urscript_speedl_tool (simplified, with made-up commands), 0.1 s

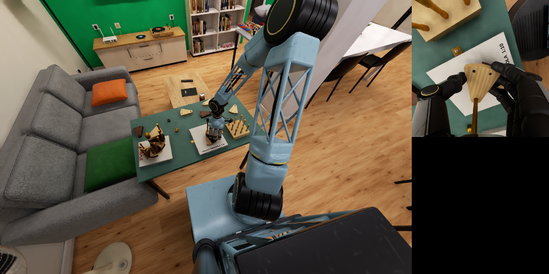R 69 801 577, 0 100 -2, -13 -2 -99, 61, tips 0 -40 175, 30 31 177, 0 44 178, -30 30 177. Base. Camera 1639, 0 83 56, 100 0 0

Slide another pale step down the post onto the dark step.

speedl(in_tool([0.000, 0.000, 0.000, 0.00, 0.00, 0.00]), a=5)
rq_move(175)
set_thumb([0.000, -0.106, 0.020])
set_index([0.000, 0.035, 0.005])
set_middle([0.000, 0.095, 0.015])
set_ring([0.000, 0.050, 0.010])
set_base([0.000, 0.000, 0.00])
